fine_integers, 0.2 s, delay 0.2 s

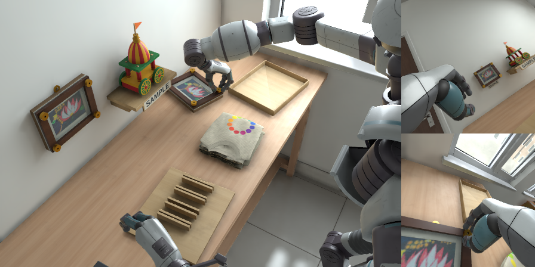R 774 -360 53, 1 -1 -100, -62 -79 0, 15, tips 21 41 152, 34 76 154, 8 77 154. L 534 472 247, 75 -15 -64, -63 13 -77, 24, tips 21 -35 153, 30 -80 155, 6 -80 155. Base. Camera 115 820 1112, 38 -60 -71, -85 -53 -1
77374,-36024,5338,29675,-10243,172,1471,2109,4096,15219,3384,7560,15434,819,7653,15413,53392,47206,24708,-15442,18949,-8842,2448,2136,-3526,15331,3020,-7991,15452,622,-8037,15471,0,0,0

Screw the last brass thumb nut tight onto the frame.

77303,-35901,5331,28957,-12077,-2,23,2109,4798,15018,3285,7159,15234,919,7253,15213,53361,47179,24727,-15433,18949,-8854,2435,2128,-3495,15333,3017,-7991,15450,624,-8047,15477,-2,-1,1
